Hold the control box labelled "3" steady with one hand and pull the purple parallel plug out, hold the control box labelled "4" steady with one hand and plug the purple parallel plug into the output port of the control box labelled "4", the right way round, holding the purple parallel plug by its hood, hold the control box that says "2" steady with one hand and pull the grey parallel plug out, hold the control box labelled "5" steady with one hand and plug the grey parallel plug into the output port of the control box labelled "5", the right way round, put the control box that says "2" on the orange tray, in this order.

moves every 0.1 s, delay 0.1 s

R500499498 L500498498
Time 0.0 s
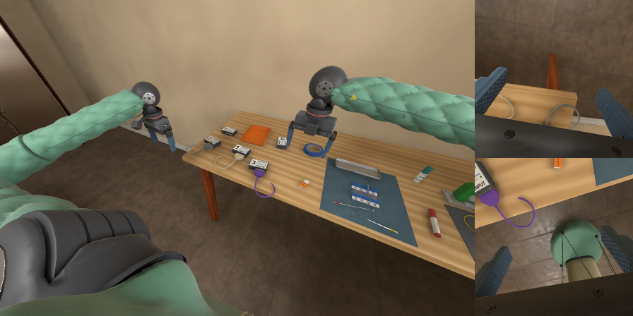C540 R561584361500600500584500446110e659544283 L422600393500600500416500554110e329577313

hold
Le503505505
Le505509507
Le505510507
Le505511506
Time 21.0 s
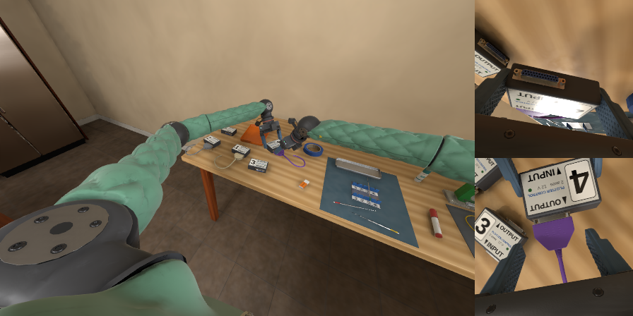C540 R560624415477586545588499547075e649553292 L554633437526585454587500549100e433586391

R460492503500518500500 L506499512499488500500
R453499506500520500500 L510498519500481500500e512501501
R453499507500521500500 L514498524500475500500e511500501
R459498506500519500500 L516497527500473500500
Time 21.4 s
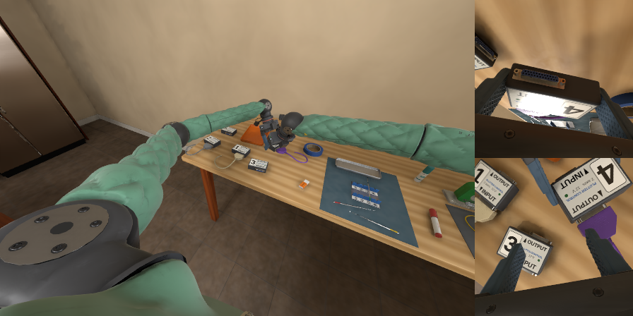C540 R545620416488587548597500525075e639549301 L556633442533585459578501563100e434586392

R466498504500516501500 L516497526501473500500
R474498502501512500500 L516496526501472500500
R482499501501508500500 L515498527500472499500
R490499500500504500500 L515503528500473499500e517502501
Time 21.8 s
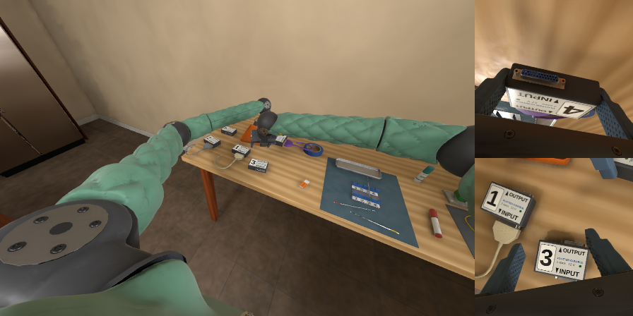C540 R530620419500587550600500501075e625548311 L564633454546585475546501589100e436586392

L514510527500474500500
L510520519501480500500
L506529510501488500500
L502527504500494500500
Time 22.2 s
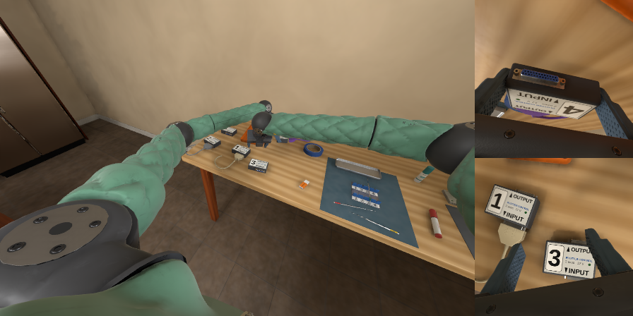C540 R527621419502587550600500497075e622548313 L569639466552585493511501599100e439587392

L500519500
L500511498
R499497498 L501505498
L501500498501500500500
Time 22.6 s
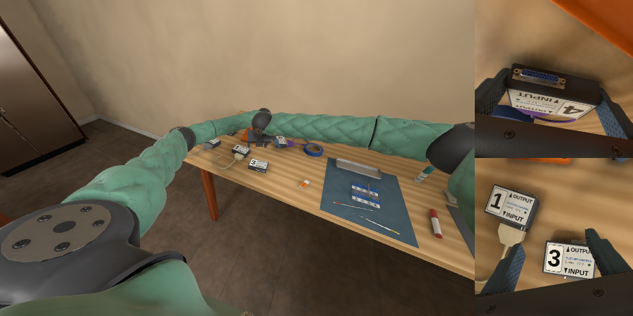C540 R527621419502587550600500497075e622548312 L569649467552585496506501600100e440592390

hold
hold
R501499499
hold
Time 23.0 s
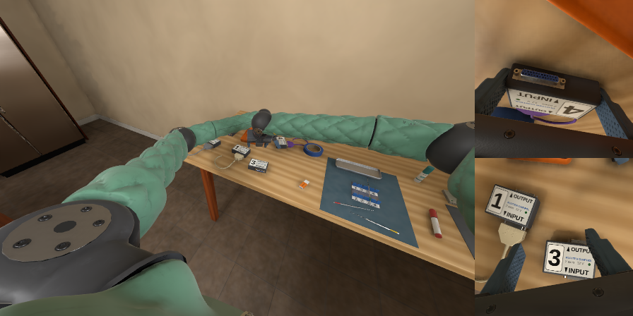C540 R527620419502587550600500497075e622548313 L569649467552585496506500600100e440592391

hold
L500498499500500500510
hold
hold
hold
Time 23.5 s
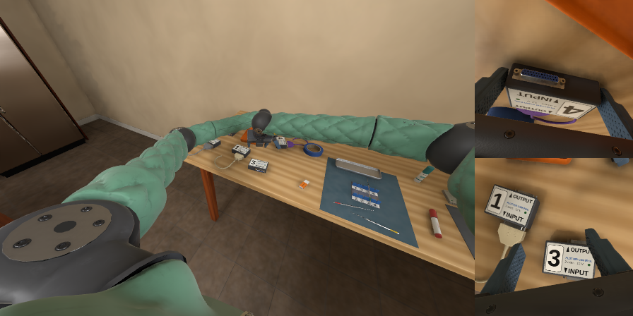C540 R527621419502587550600500497075e622548313 L569649467553585496506500600110e440592391

R498498499 L496491498
R495498499500501500500 L487477499e497492502
R490498499500502500500 L480468500500499500500e491488503
R486498500500503500500 L476468501500498501500e489488502
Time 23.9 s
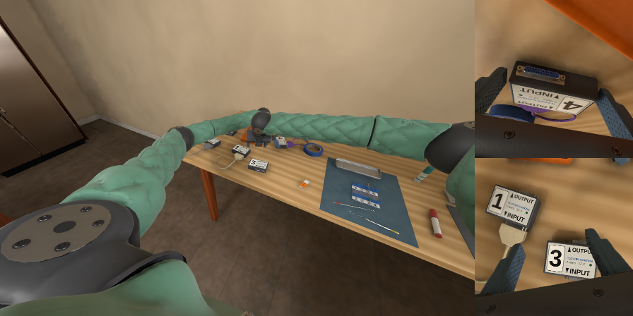C540 R526621420502587550600500497075e621548313 L567646467552585496506501600110e437590391

R484499501500504500500 L471478501500496505500
R483499502501504500500 L459485505500492509500
R484499502501504500500 L450492506499488513500
R483499501500504500500 L447496506499486515500
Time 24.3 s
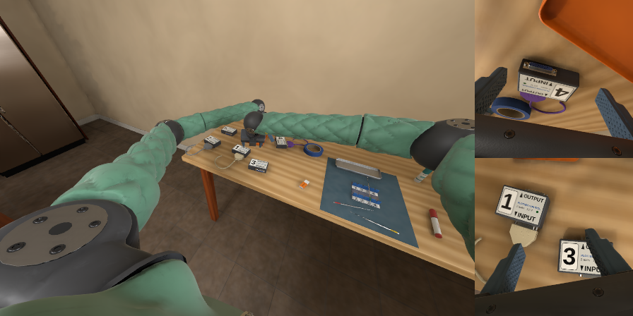C540 R520621421505587550600500491075e615548317 L554636469547588500499500600110e427583391

R484499500500504500500 L448498506498486515500e488486500
R484499501500503500500 L446500506497486515500e490487500
R484498501500503500500 L448500505497486515500e494492500
R483498501500504500500 L447500505496485515500e497493501
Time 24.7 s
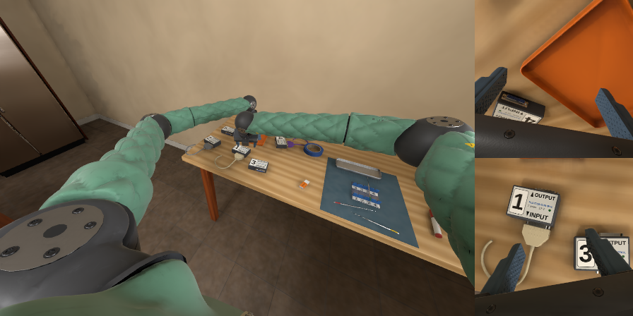C540 R513621422507587549599500486075e609548320 L531636472526596505478501598110e417576390

R484499501500504500500 L447500504495485515500e497493500
R486499501501503500500 L446499504494486515500
R489498500501502500500 L448499503493486514500
R493498499 L447499503492485514500
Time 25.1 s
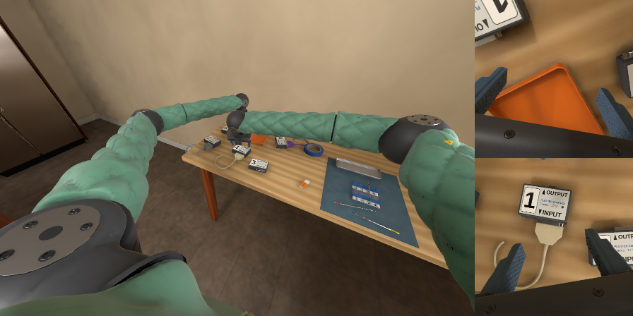C540 R506621423510587549598500481075e602549323 L508636475504600501457500590110e411572389

R496498499500501501500 L448499502492485513500
L449498502492486513500e508499503
L451498502491487512500e511499504
L457498501491488510500e512500504
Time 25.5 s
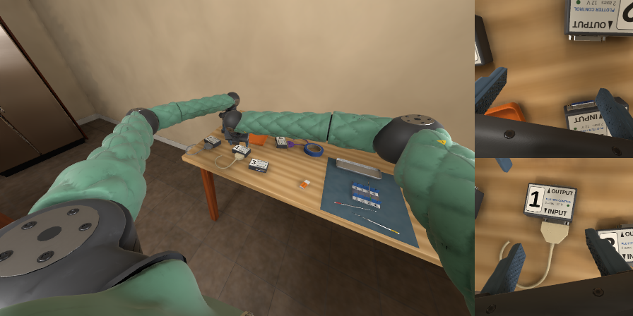C540 R504621423510587549598500479075e600549323 L485637476485598488438500578110e408570388

L465499500493490508500
L475498500495493506500
L485497500497496503500
R500498498 L495497499
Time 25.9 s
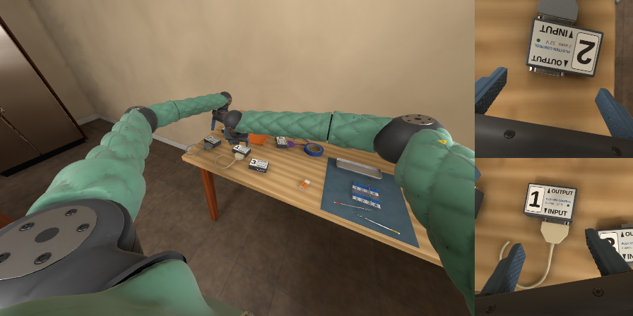C540 R504621423510587549598500479075e600549323 L469637477477594475427500568110e408568388

L499497498500499501500
hold
hold
L497505495
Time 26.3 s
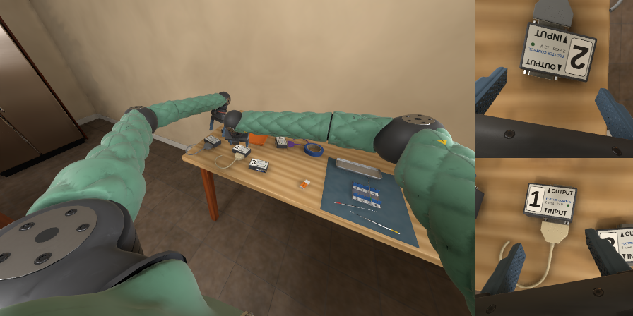C540 R504621423510587549598500479075e600549323 L468637477476593473425500567110e408569388

L493513491500499500500
L491520489
L492523489
L493520491
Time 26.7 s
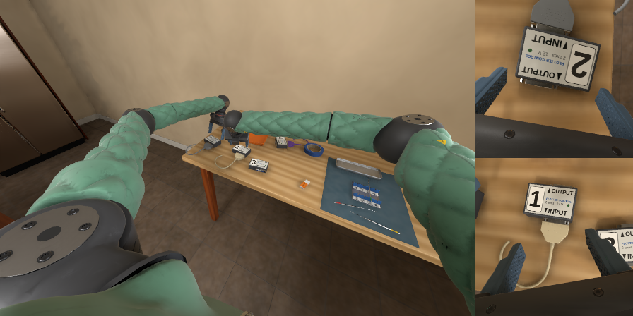C540 R504621423510587549598500479075e600549323 L465642475476593473425500566110e405571387

L496514494
L499506496
hold
hold
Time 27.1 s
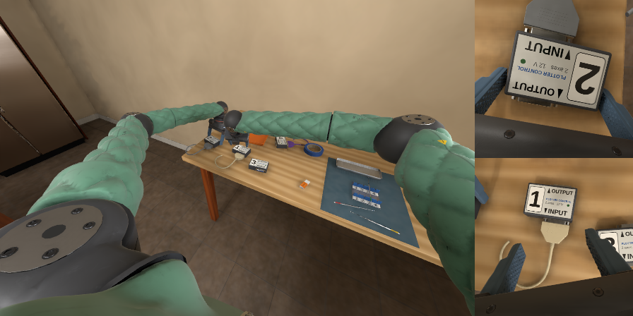C540 R504621423510587549598500479075e600549323 L463650473476593473425500566110e403574385

hold
L500498499500500500460
L500498499500500500460
L500498498500500500460
L500497498500500500490
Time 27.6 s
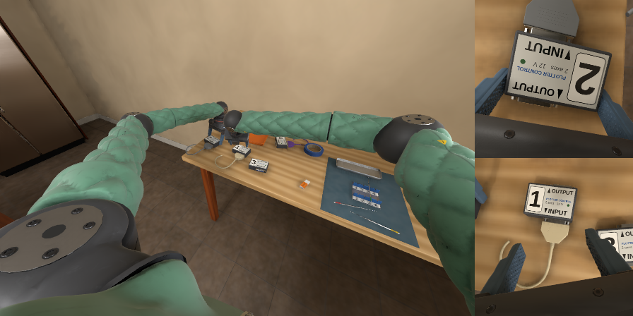C540 R504621423510587549598500479075e600549323 L463650473476593473425500566100e403574385

L500489498500500500490
L501473499500500500490e509493504
L504464497500499500500e508489504
L509465493500497500500
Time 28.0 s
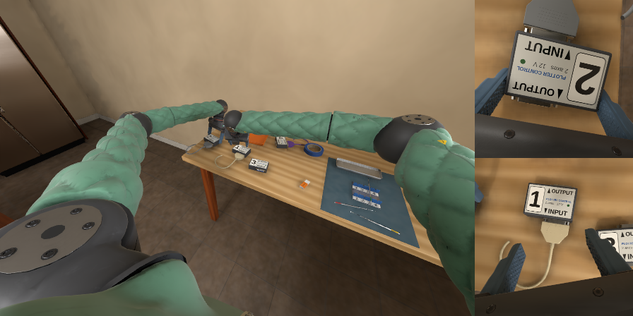C540 R504621423510587549598500479075e600549323 L463645472476593473425500566100e402572385

L519473487500493500500
L532483480499489500500
L541491474499486500500
L544495473500485500500e519506507
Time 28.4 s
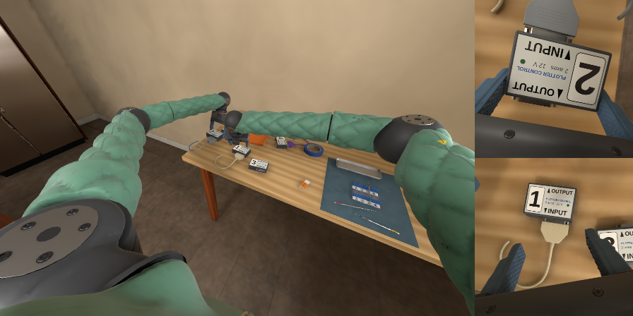C540 R504621423510587549598500479075e600549324 L471634468480594471419500558100e402569386

L544497473500484500500
L545496472499484500500
L542497473499485500500
L537497477500487500500
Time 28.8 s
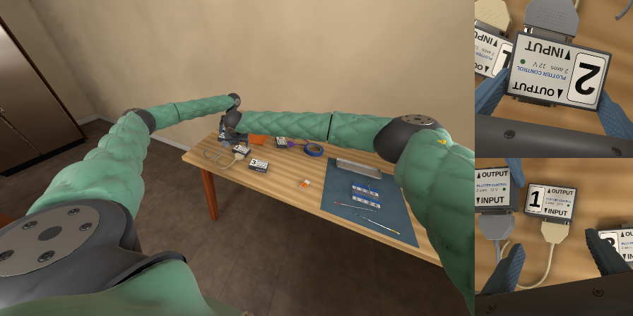C540 R504621423510587549598500479075e600549323 L490634456486593467407500538100e405571387

L530498482500490500500
L522498486499493500500e517505505
L514497491499495499500e513502504
hold
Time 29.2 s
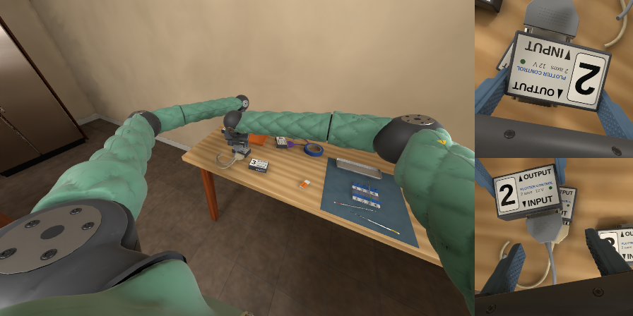C540 R504621423510587549598500479075e600549323 L503634449491593465403500523100e409573388

L501498497
hold
hold
hold
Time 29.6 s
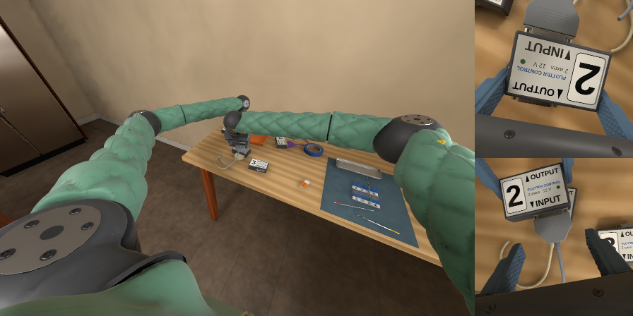C540 R504621423510587549598500479075e600549323 L505634448493593465402501521100e409572388

R501506503
R502514507500500499500
R503520511
R504522513
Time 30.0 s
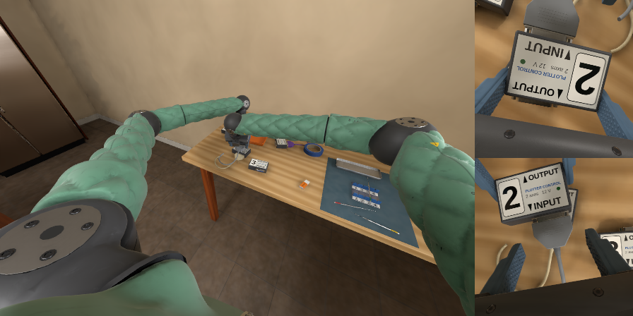C540 R504626426511587549598500479075e598551324 L504634448493593465402501521100e409573388

R503518510
R502512506
R501505502
hold
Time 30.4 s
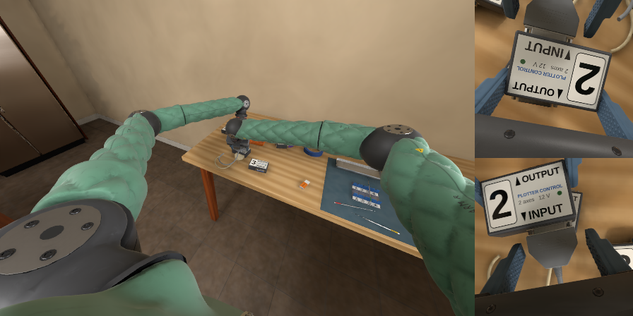C540 R505633430511587549598500479075e596556325 L505634448493593465402501521100e409572388

hold
hold
R501499499500500500460
R501499499500500500460
R500498498500500500460
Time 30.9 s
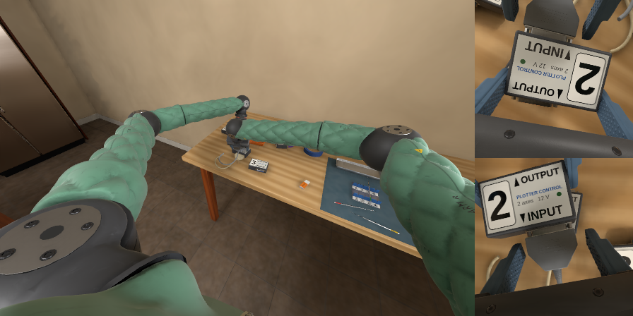C540 R506634430511587549598500479074e596556325 L505634448493593465402501521100e409572388

R500497498500500500460
R500498498501500500490
R501498498501500500490
R501498497500500500490
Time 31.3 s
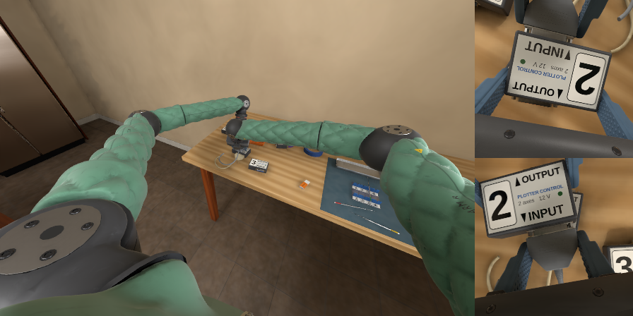C540 R505634430511586549598500479054e596556325 L505634448493593464402501521100e409572388

R500498496
R499498494
R498498490
R498498487
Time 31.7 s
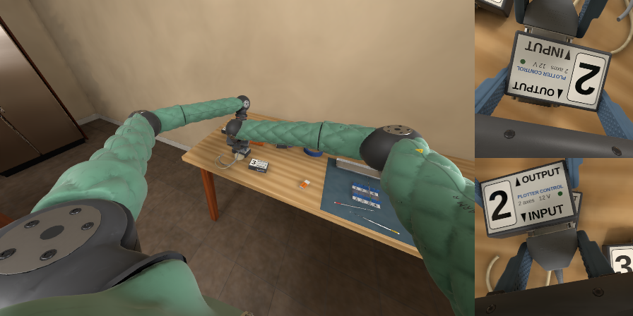C540 R505634430511586549598500479054e596556325 L505634447493593464402501521100e409573388

R497498485
R497497484
R498497488
R499498494
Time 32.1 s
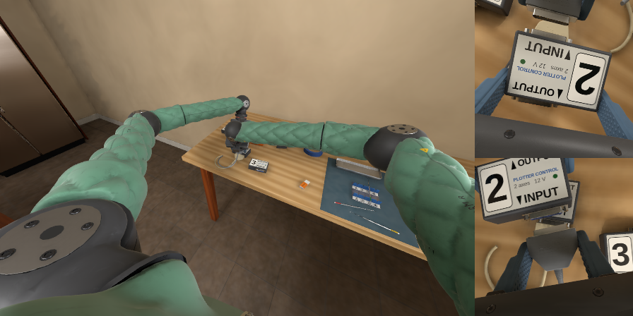C540 R505633425511586549598499479054e598555324 L504634448493593464402501521100e409573388

hold
hold
hold
hold
L491497503500503501500
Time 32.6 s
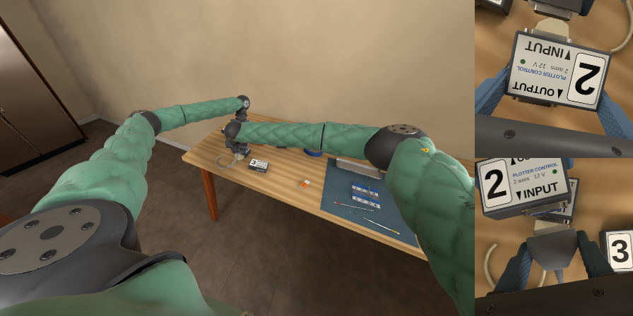C540 R504634424511587549598499479054e598555324 L505634448493593464402501521100e409572388

L481497510500507501500
L470497517500510500500
L462498521500513500500
L459498522500515500500
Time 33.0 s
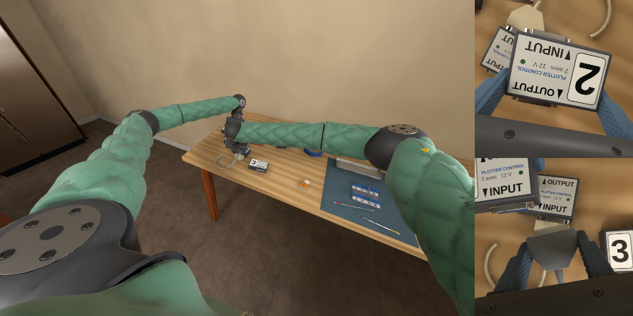C540 R504633425511587549598500479054e598555324 L495633454489593465405500532100e407572387

L459498523500515500500e502497501
L459498523501515500500e501495501
L458498523501515500500
L461505521500514501500
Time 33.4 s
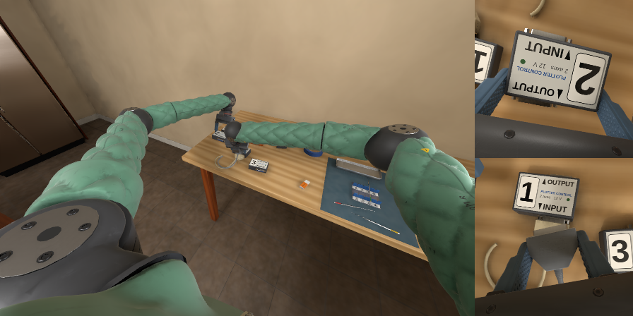C540 R504634424511587549598500479054e598555324 L477634464482593469415501553100e403569386

L464513520500513501500
L476523513501509501500
L487528506
L497523501501501500500
